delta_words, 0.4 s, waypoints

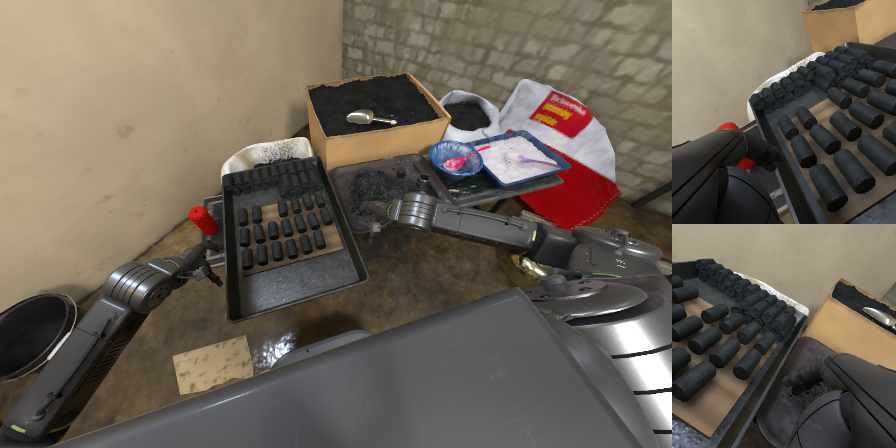R 82 536 345, -25 97 -8, -30 0 96, 81, tips 13 -11 103, 20 89 104, 6 89 105, -9 33 60, -18 32 55. L -301 538 228, 25 96 8, 29 0 -96, 81, tips 13 11 103, 20 -89 104, 5 -89 105, -9 -33 56, -18 -33 51. Base. Camera 682, 0 84 55, 100 0 0

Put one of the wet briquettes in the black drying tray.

R left 21 down 8 away 4 close 3t500505501i500495501m500495500r500501495l500500495 L right 4 down 8 away 11 tipnear 1 tipleft 2 close 3t500495501i500505501m500505500r500500500l500500500 B500500500
